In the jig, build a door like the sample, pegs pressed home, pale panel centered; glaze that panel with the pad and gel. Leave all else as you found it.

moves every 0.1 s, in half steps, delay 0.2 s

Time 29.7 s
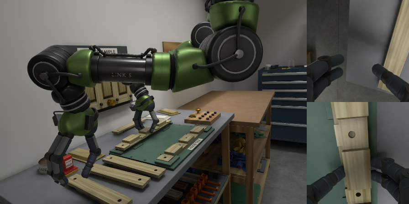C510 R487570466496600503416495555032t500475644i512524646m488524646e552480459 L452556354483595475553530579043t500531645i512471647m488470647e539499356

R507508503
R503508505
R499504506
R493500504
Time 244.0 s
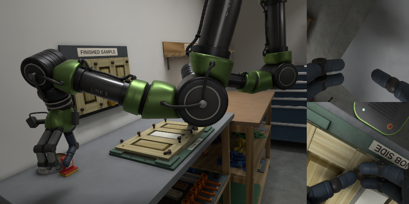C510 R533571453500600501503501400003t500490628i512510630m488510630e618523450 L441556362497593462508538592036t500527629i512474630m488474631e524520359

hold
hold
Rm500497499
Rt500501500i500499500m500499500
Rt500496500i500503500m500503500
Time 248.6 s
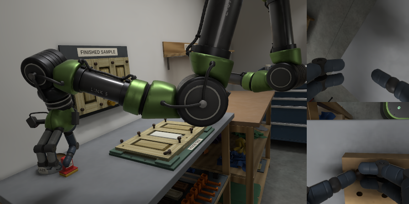C510 R578576525503600507453507412003t500489629i512509630m488510630e618522436 L441556362497593462508538592036t500527629i512474630m488474631e524520359

R502502499
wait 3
R500500500
hold
hold
R503500501
hold
hold
R502500499
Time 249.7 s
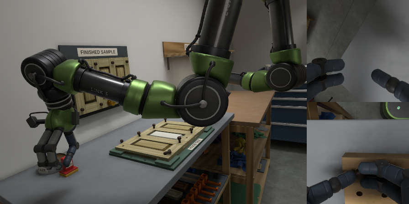C510 R578576525503600506453507412003t500489629i512509630m488510630e618522436 L441556362497593462508538592036t500527629i512474630m488474631e524520359

hold
hold
hold
hold
R501500497
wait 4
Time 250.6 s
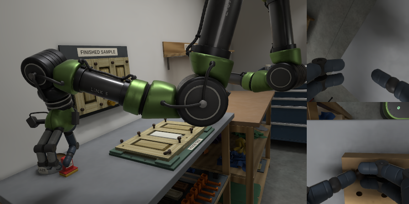C510 R578576525503600506453507412003t500489629i512509630m488510630e618522436 L441556362497593462508538592036t500527629i512474630m488474631e524520359

hold
R502498499
R502494499
R502490499
R502486499
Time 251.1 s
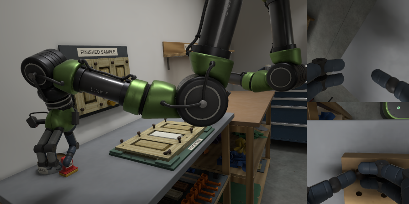C510 R578576525503600506453507412003t500489629i512509630m488510630e618522436 L441556362497593462508538592036t500527629i512474630m488474631e524520359

R502486499
R501488502
hold
hold
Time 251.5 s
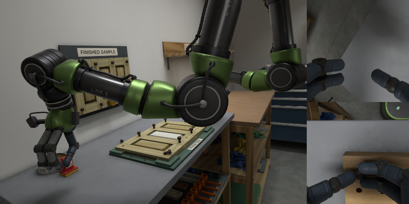C510 R578574525503600506453507412003t500489629i512509630m488510630e618522436 L441556362497593462508538592036t500527629i512474630m488474631e524520359

R502498499
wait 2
R502494499
R502490499498500501500
R502486499495500503500
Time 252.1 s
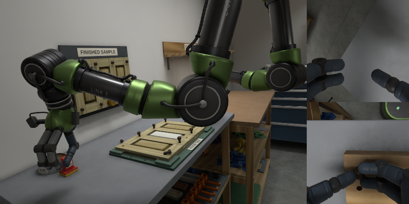C510 R578573525503600506453507412003t500489629i512509630m488510630e618522436 L441556362497593462508538592036t500527629i512474630m488474631e524520359

R501486502493500504500
R499488503
R496494505497500502500t500503499i500497498m500497498
R493498504
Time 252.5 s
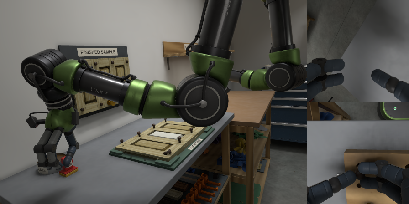C510 R578571525502600504453504412003t500489629i512509630m488510630e617522436 L441556362497593462508538592036t500527629i512474630m488474631e524520359

R492502505
R493506504
R497508502
R500510500
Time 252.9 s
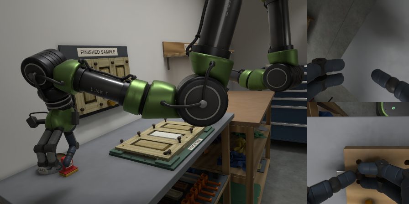C510 R576571526501600502453503412003t500489629i512509630m488510630e616522438 L441556362497593462508538592036t500527629i512474630m488474631e524520359

R502510499
R503508501
R503510501
hold
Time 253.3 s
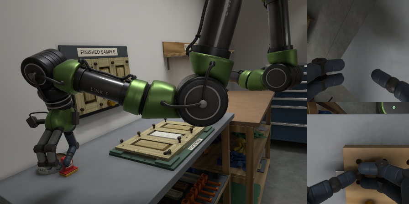C510 R576572526501600503453503412003t500489629i512509629m488509629e616522438 L441556362497593462508538592036t500527629i512474630m488474631e524520359

R502504499
R503484498
R500464493
R483454463500494500500
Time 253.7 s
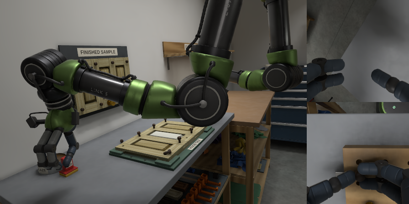C510 R576572526501600503453503412003t500489629i512508629m488509629e616522438 L441556362497593462508538592036t500527629i512474630m488474631e524520359

R461458425500488500500
R440474386498484501500
R429488367498482501500
R424496356497480502500
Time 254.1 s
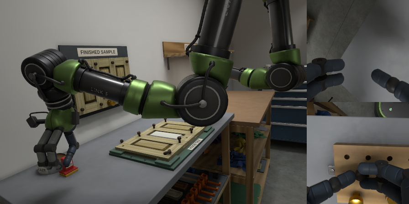C510 R572566519501600503456503410003t500489629i512509629m488509629e618522437 L441556362497593462508538592036t500527629i512474630m488474631e524520359

R423500354497480502500
R423500357497480502500
R426502362496480501500
R438504383496482501500
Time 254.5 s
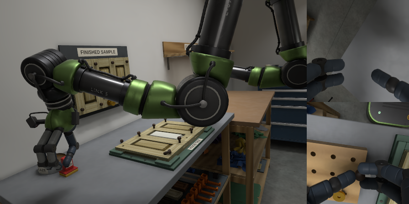C510 R558565494501600503467503406003t500489629i512509629m488509629e629521438 L441556362497593462508538592036t500527629i512474630m488474631e524520359

R452508409496488501500
R474506445
R490504473498498501500
R500500493498498501500
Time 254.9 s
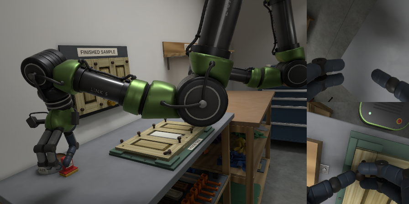C510 R547566474500600502476502403003t500489629i512509629m488509629e628521447 L441556362497593462508538592036t500527629i512474630m488474631e524520359

hold
hold
R503508505
R507516510
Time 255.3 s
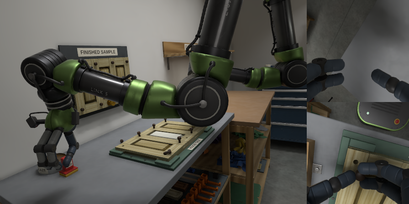C510 R547566473500600501477501403003t500489629i512509629m488509629e628521447 L441556362497593462508538592036t500527629i512474630m488474631e524520359

R507522510
R504520507
R502516503
R503512501
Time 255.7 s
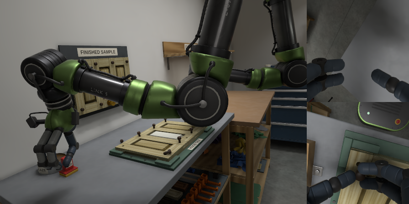C510 R548568474500600501477501403003t500489629i512509629m488509629e629521446 L441556362497593462508538592036t500527629i512474630m488474631e524520359

R503510501
R502510499
R502508499
R502506499
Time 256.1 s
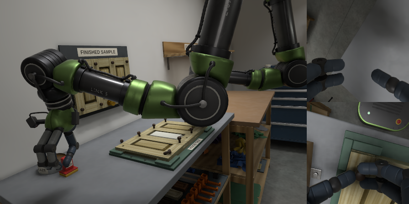C510 R548571475500600501477501403003t500489629i512509629m488509629e629521446 L441556362497593462508538592036t500527629i512474630m488474631e524520359

R503504501
hold
hold
hold
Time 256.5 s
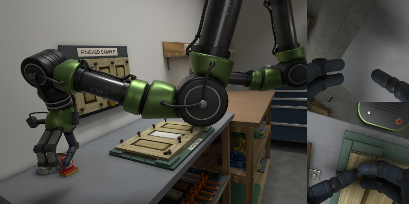C510 R548572475500600501477501403003t500489629i512509629m488509629e629521446 L441556362497593462508538592036t500527629i512474630m488474631e524520359

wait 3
Rt500503498i500499500m500499500
Rt500500499i500502501m500502501
Rt500495500i500506501m500506501
Rt500494501i500507501m500507501
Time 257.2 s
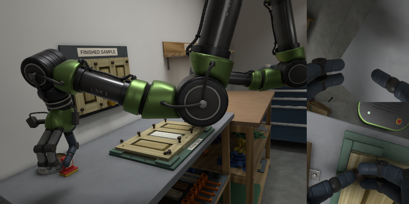C510 R548572475500600501477501403003t500489629i512509629m488509629e629521446 L441556362497593462508538592036t500527629i512474630m488474631e524520359

Rt500494501i500507501m500506501
Rt500497501i500503501
Rt500499500i500501500m500501500
hold
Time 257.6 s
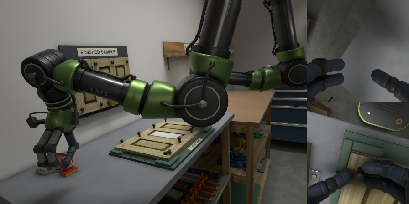C510 R548572475500600501477501403016t500483630i512516631m488516631e629521446 L441556362497593462508538592036t500527629i512474630m488474631e524520359

R502496499
R502492499
R502486499
R502480499
R502476499
R502474499
